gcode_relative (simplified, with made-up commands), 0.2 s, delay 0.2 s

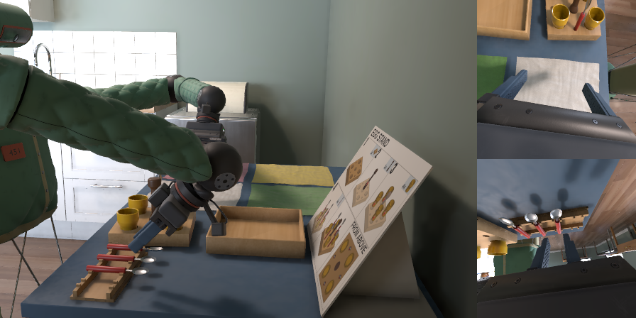R 631 -321 83, -70 -8 -71, 17 -98 -5, 27. L 591 182 119, -2 -57 -82, -100 4 0, 109. Base. Camera 976 -1058 419, -20 95 -22, 98 21 2

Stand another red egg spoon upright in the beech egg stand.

T1 G91 G1 X-13.9 Y-2.2 Z-13.7
